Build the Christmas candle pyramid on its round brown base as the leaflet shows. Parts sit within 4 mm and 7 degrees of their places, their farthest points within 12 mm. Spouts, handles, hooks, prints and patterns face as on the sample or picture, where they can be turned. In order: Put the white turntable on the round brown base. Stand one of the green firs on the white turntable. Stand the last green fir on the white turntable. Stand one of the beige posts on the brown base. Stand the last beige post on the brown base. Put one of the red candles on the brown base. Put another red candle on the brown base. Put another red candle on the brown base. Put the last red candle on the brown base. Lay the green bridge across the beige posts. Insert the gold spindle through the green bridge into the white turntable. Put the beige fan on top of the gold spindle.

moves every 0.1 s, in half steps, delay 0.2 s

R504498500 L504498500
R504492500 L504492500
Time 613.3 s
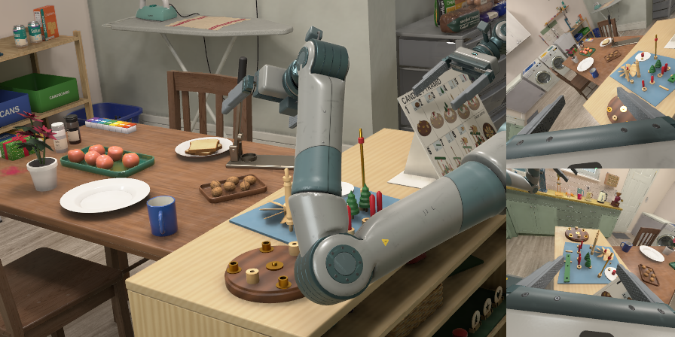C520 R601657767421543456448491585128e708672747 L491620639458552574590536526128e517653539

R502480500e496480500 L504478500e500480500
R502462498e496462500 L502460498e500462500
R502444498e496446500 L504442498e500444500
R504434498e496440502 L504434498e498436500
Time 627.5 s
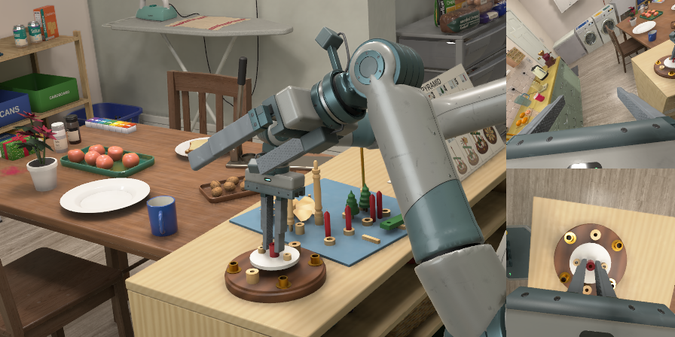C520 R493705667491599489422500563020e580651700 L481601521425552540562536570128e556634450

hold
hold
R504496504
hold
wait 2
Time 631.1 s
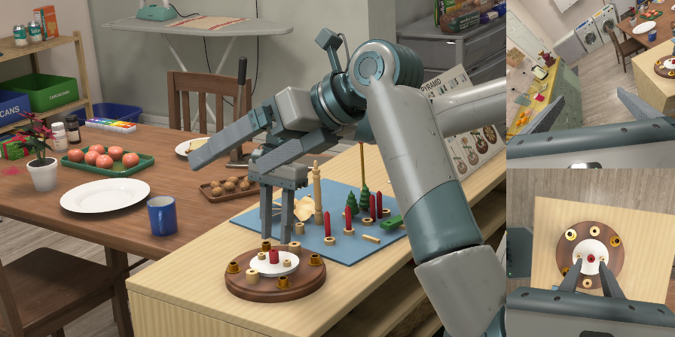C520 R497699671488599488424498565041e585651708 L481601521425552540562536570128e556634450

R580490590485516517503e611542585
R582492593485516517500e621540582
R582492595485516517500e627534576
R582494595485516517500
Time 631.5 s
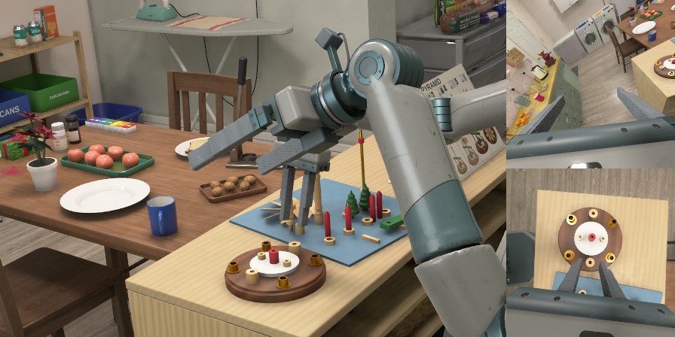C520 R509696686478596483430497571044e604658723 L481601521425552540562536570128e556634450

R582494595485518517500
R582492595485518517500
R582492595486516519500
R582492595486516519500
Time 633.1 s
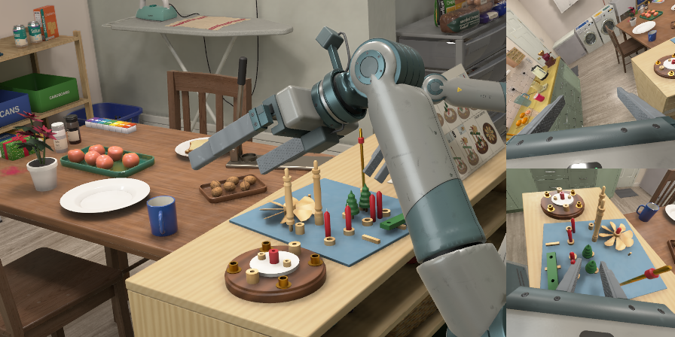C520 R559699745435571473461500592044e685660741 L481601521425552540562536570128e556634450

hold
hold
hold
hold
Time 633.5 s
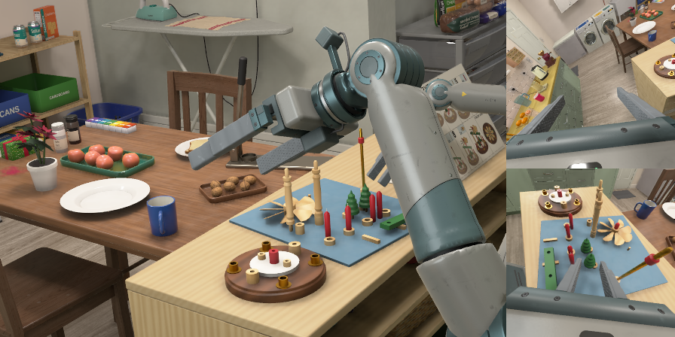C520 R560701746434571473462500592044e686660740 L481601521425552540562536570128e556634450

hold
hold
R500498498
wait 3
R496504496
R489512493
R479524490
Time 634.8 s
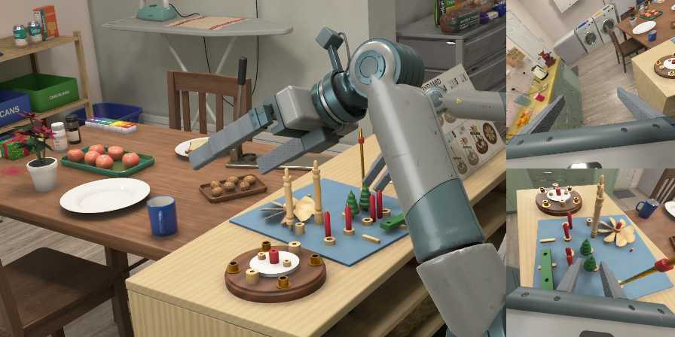C520 R555707744435571473462500592044e681665739 L481601521425552540562536570128e556634450

R483518491
R492508495
hold
hold
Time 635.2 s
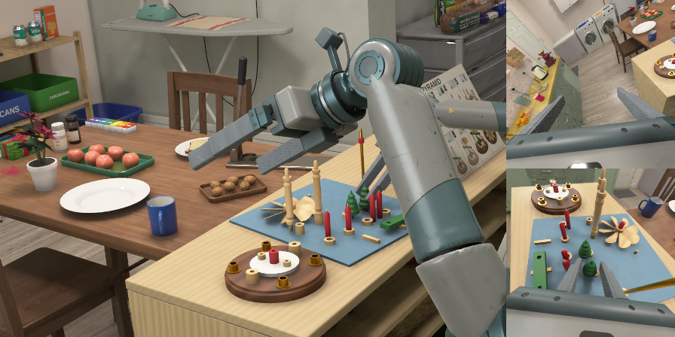C520 R551711742435571473462500592044e677668738 L481601521425552540562536570128e556634450

R502500500
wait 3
R502498500500500500460
R502498500500500500460
R502498500500500500464
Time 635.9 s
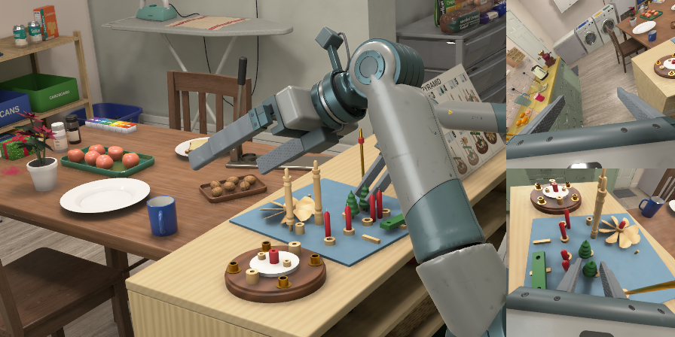C520 R551711742435571473462500592036e677668738 L481601521425552540562536570128e556634450

hold
R502494500
R502488500
R502474500
R500456496
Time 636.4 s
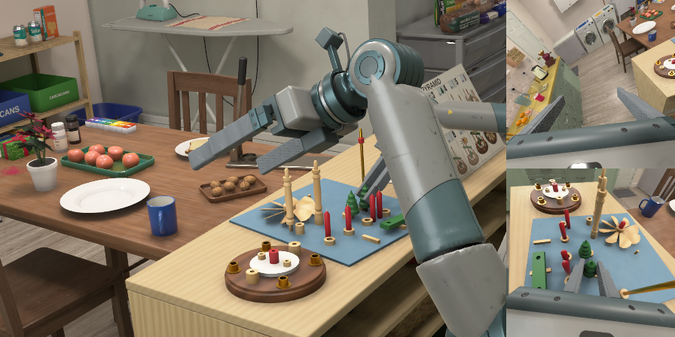C520 R551711742435571473462500592030e677668738 L481601521425552540562536570128e556634450

R493436491
R485416483500502500500
R476406472
R467404463500504500500
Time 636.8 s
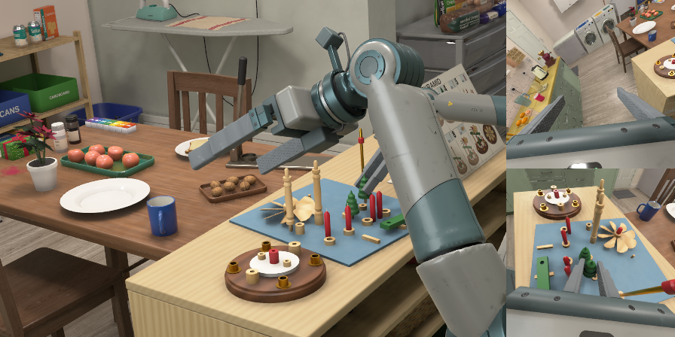C520 R550701741435571474462500593030e676664740 L481601521425552540562536570128e556634450

R460412453500504500500
R451424446498506502500
R443438437498506502500
R432450425498508502500
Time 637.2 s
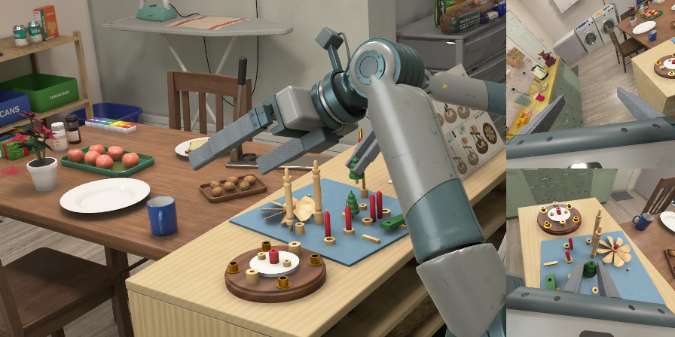C520 R543686734434571475465500594030e669661742 L481601521425552540562536570128e556634450

R423464416500508500500
R416482409500510500500
R414500407500510500500
R414512407500510502500e396544455
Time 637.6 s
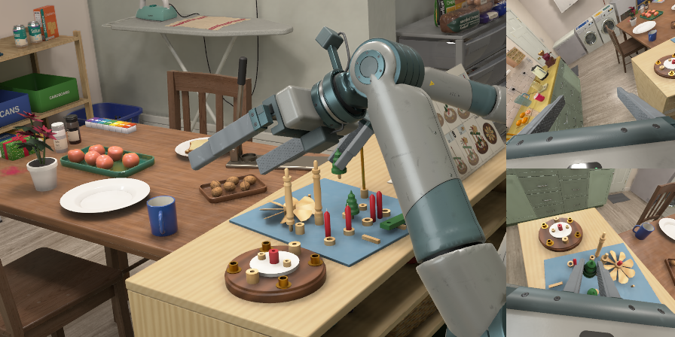C520 R530679720433571478470500595029e653664740 L481601521425552540562536570128e556634450

R416522409500510502500
R416526409500510502500
R416528409500510500500
R416528409500510500500
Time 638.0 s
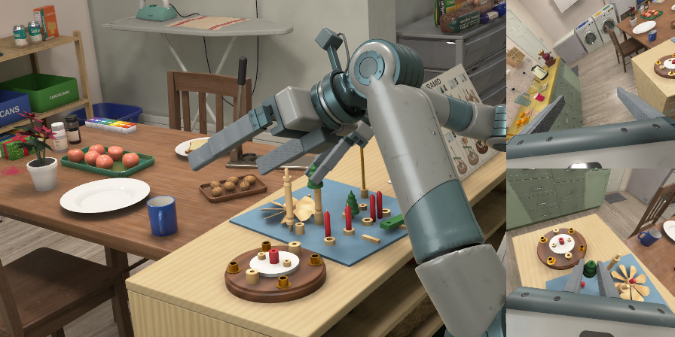C520 R516682706432571482475500597029e640669735 L481601521425552540562536570128e556634450

R416528409500510500500
R418530409500510502500
R420530410500510502500
R425530416500510502500
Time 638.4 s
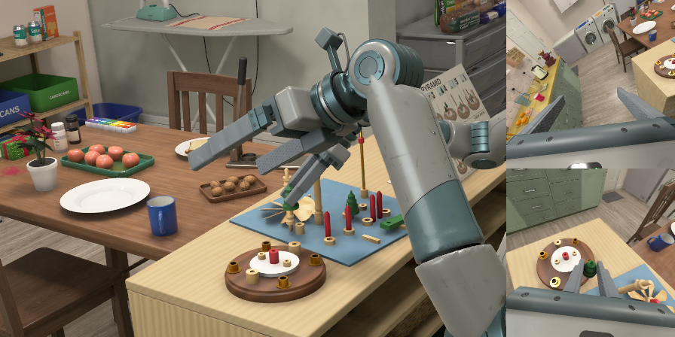C520 R498688688431571486481500598029e619676720 L481601521425552540562536570128e556634450

R436532429500508500500
R451534446500506500500
R469530464500504500500
R484524481
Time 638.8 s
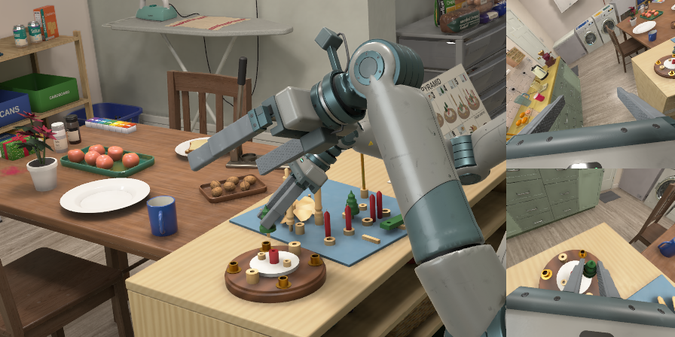C520 R486694675430571490486500599029e607679709 L481601521425552540562536570128e556634450

R495516492
hold
hold
hold
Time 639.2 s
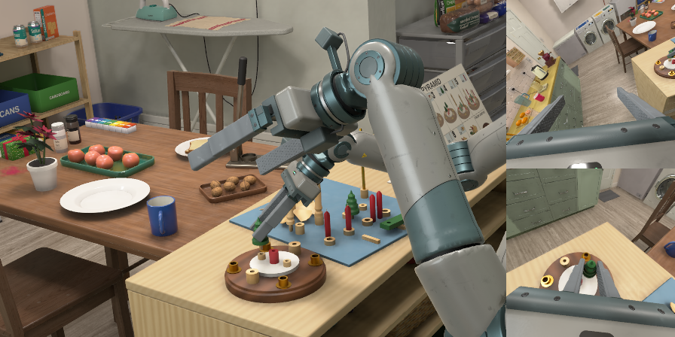C520 R484698672430571491487500599029e606680706 L481601521425552540562536570128e556634450

hold
hold
hold
R504496504
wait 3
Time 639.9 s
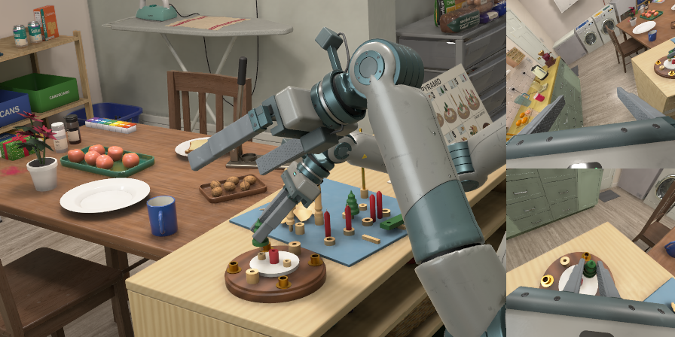C520 R484698672430571491487500599029e606680706 L481601521425552540562536570128e556634450

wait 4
R502502502
R500508502502500500500
R500514502
R500516502
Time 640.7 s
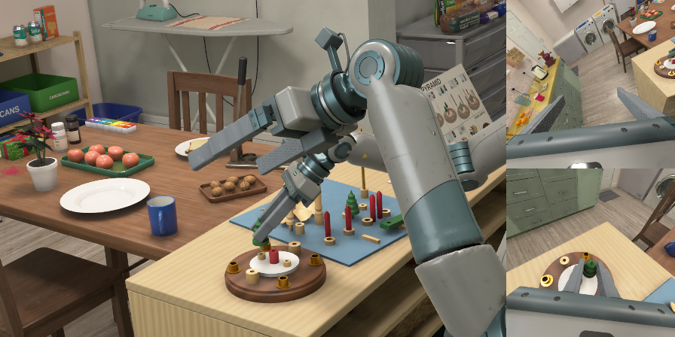C520 R484699673430571491487500599029e606680706 L481601521425552540562536570128e556634450

R502514502
R502512502
R502508502
hold
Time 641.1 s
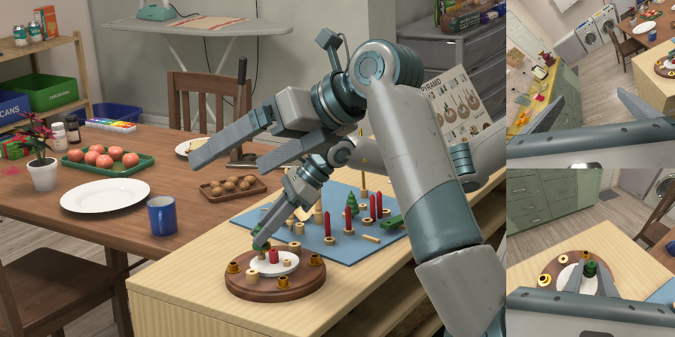C520 R483701673430571491487499599029e606681705 L481601521425552540562536570128e556634450

hold
R504502500
R504498500
R504494500
R504488500
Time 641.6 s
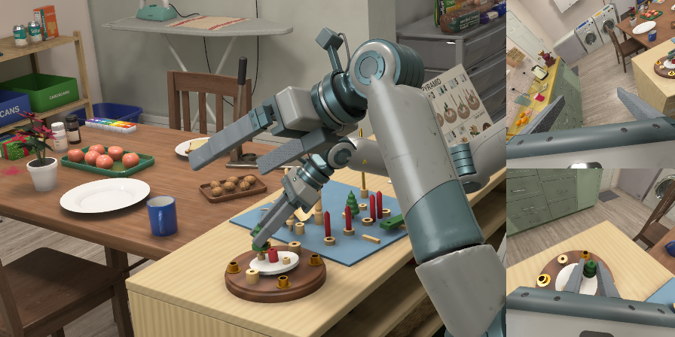C520 R483701673430571492487499599029e607682705 L481601521425552540562536570128e556634450

R504484500
R502484500
hold
hold
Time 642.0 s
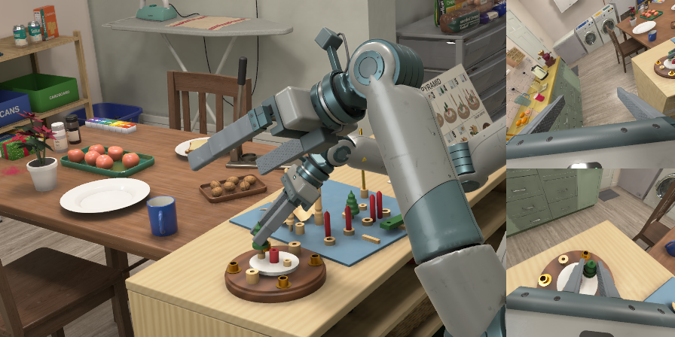C520 R484700673431571491487500599029e606681706 L481601521425552540562536570128e556634450

hold
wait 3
R500498504498500500500
R500504504496500496500
R499510506493500493500
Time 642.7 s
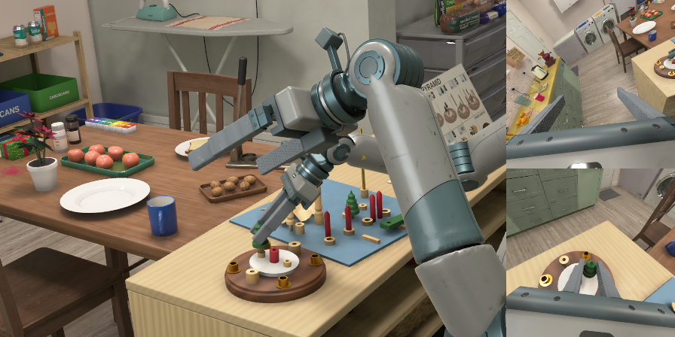C520 R484700673431572491487500599029e606680706 L481601521425552540562536570128e556634450

R498516504491500489500
R498516504491500489500
R500514504493500491500
R502518502
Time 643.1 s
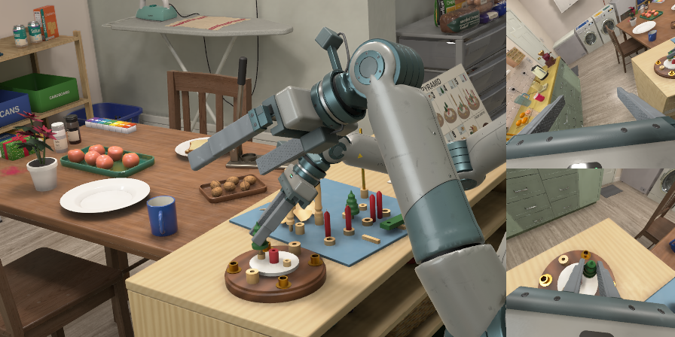C520 R483701673434574488487505599029e604679705 L481601521425552540562536570128e556634450

R504524500
R506532499
R506536499
R506536499
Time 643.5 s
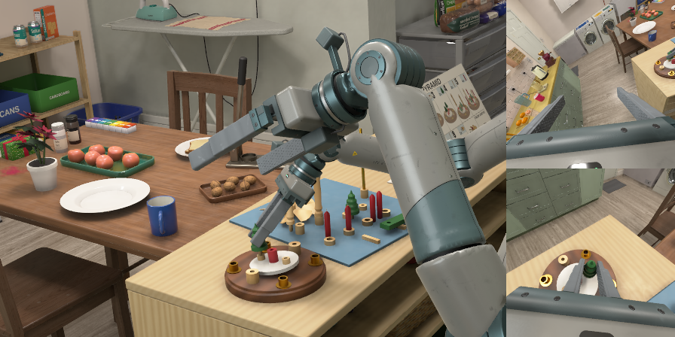C520 R482702674436575486487507599029e603679705 L481601521424552540562536570128e556634450

hold
hold
R506540499
R506546499
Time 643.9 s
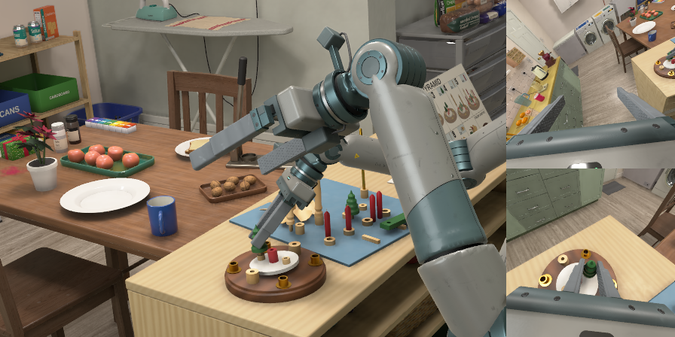C520 R483703674435575486487507599029e604679705 L481601521424552540562536570128e556634450

R506552499 L500498502
R508556499
hold
R506552499
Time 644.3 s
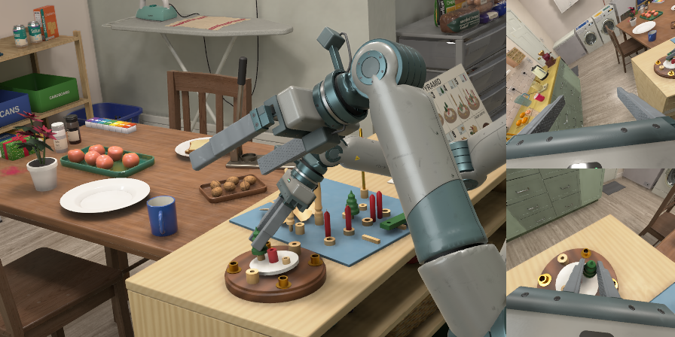C520 R483704673434574486487507599029e604680705 L482601521424552540562536570128e556634450

R506552499
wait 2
R504526500
R502506502501500492521
R504500500504500498500
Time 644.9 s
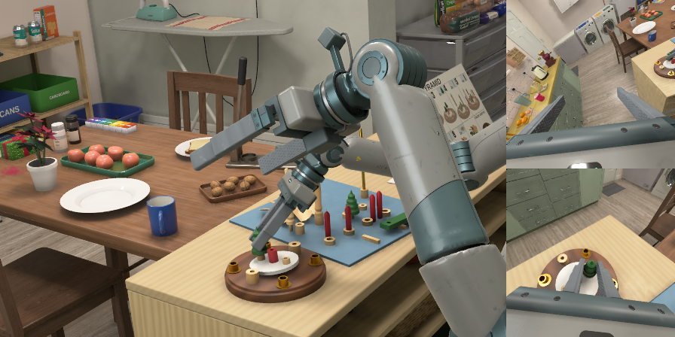C520 R483704673434574486487507599029e605680705 L482601521424552540562536570128e556634450

R506496499508500505500
R510484495511500513500
R512486495511500513500
R510492497507500509500
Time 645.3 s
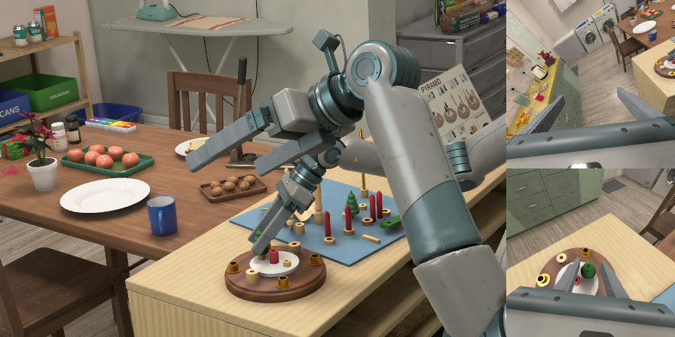C520 R482705674435575487487506599050e604680705 L480602521425552540562536570128e556634450

R504496500
hold
hold
R502498500
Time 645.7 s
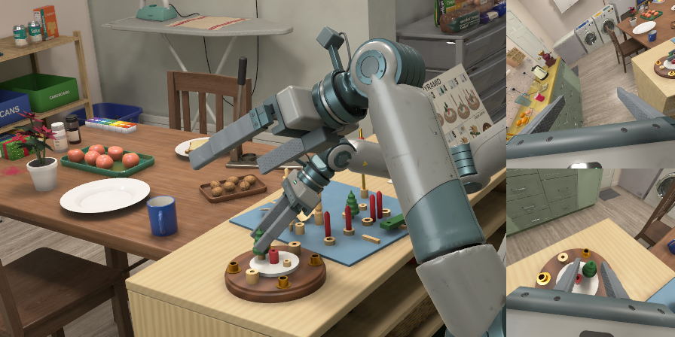C520 R484703673430571491487500599050e607682705 L481601521425552540562536570128e556634450

hold
hold
hold
hold
R506494501
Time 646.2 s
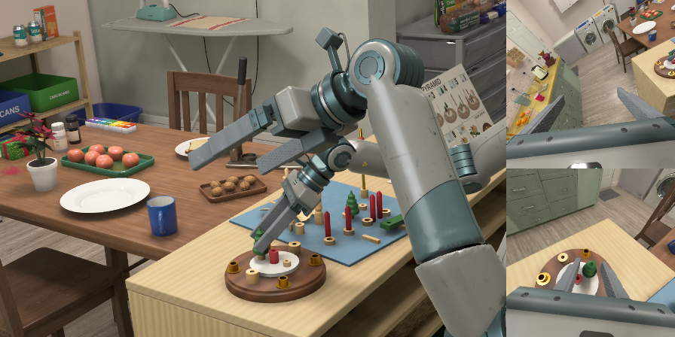C520 R483703673430571491487500599050e607682705 L481601521425552540562536570128e556634450

R514488503
R529474506
R543462508
R558454519500502500500
R571454534500506500500
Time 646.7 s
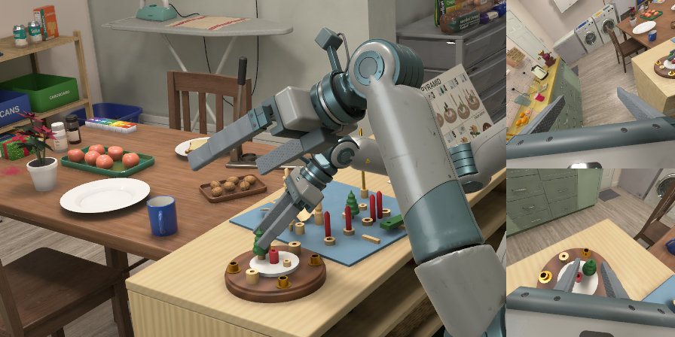C520 R487700673430571491487500599050e609682708 L481601521425552540562536570128e556634450

R581464551500510500500
R586476569500512500503
R589488583500516500500e582508543
R592494591500518500500
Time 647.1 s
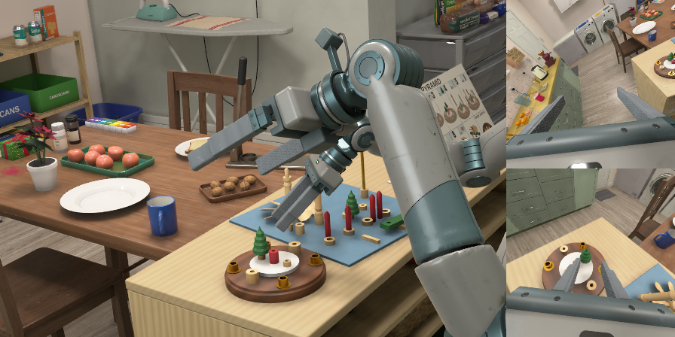C520 R498694680430571494491499600052e615681713 L481601521425552540562536570128e556634450

R592496593500518500500
R592498595500518500500
R592498595500518500500
R592500595500518500500
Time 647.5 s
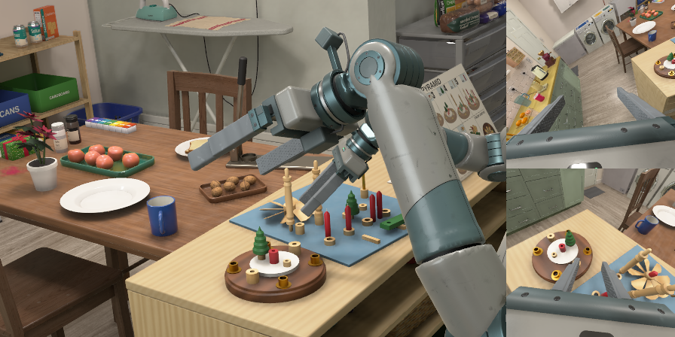C520 R516693697429571502503500600053e635682723 L481601521425552540562536570128e556634450

R588500591500518500500
R581502584500516500500
R574506574500514500500
R568514569500512500500
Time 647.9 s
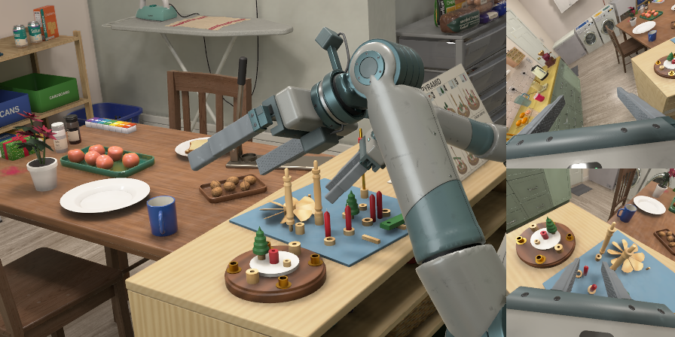C520 R530693711430571509512500599053e649681728 L481601521425552540562536570128e556634450

R566524567500512500500
R564532565500514500500
R559532561500512500500
R553530552500510500500
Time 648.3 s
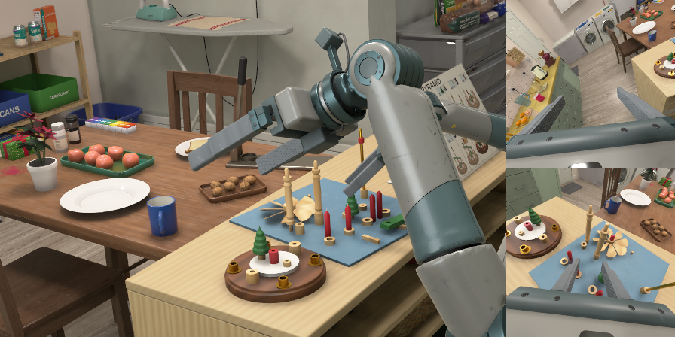C520 R543696724431571515521500598053e668677732 L481601521425552540562536570128e556634450

R539522539500508500500
R524514524
R513506511
hold
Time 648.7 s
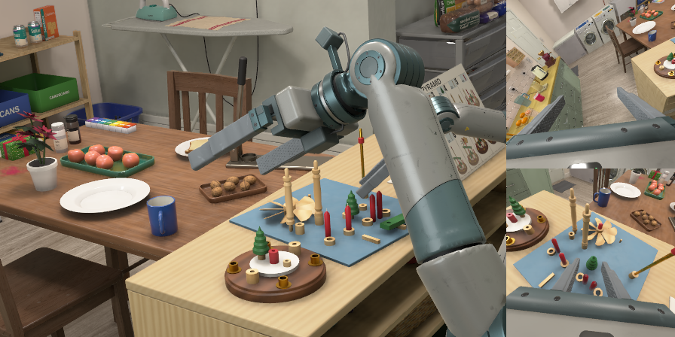C520 R550701732431571518526500597053e677675733 L481601521425552540562536570128e556634450

hold
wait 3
R500500500
hold
hold
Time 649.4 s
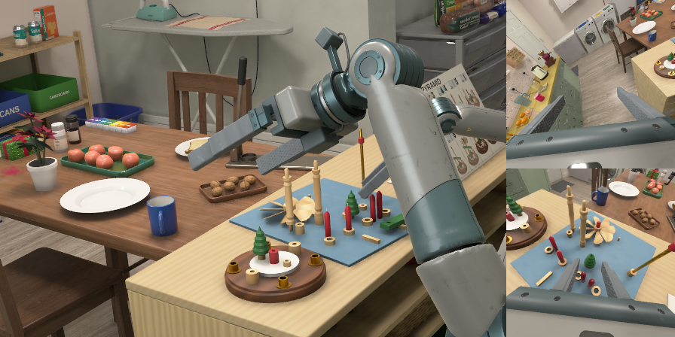C520 R551701732432571518526500597053e678675733 L481601521425552540562536570128e556634450

hold
R496504500
R490512503
R478524506
R469534509
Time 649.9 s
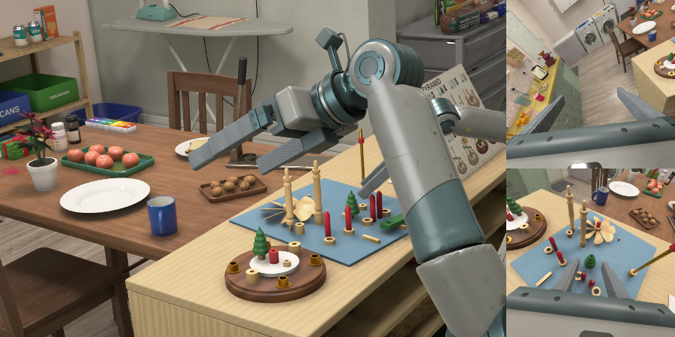C520 R550702732432571518526500597053e677676732 L481601521425552540562536570128e556634450

R463538509
R467536511
R475526508
R482518505
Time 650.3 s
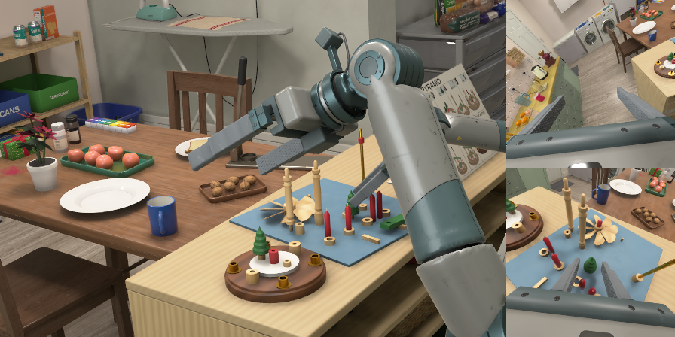C520 R543709734432571518526500597053e672680730 L481601521425552540562536570128e556634450

hold
hold
hold
hold
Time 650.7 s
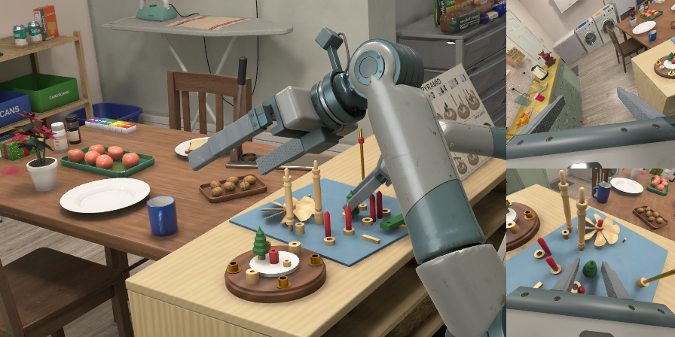C520 R541711735432571518526500597053e670681729 L481601521425552540562536570128e556634450

R502500500500500500460
R502500500500500500460
R502500500500500500460
R502498502500500500490
R502494502500500500490
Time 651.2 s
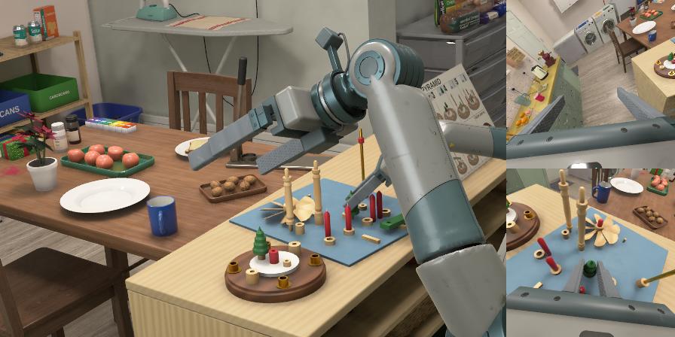C520 R541711735432571518526500597030e670681729 L481601521425552540562536570128e556634450

R502490502500500500490
R502476498
R499462494
R493446483500496500500
R483434467500494500500
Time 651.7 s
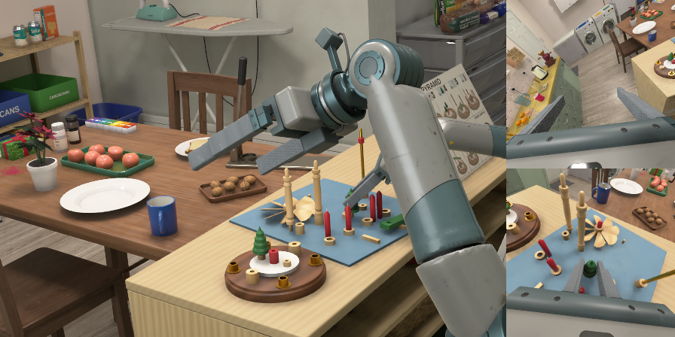C520 R541708734432571518526500597030e669680730 L481601521425552540562536570128e556634450

R470428448500488500500
R460430427500486500500
R451434414500482500500e418492501
R446442402500480500500e411494495
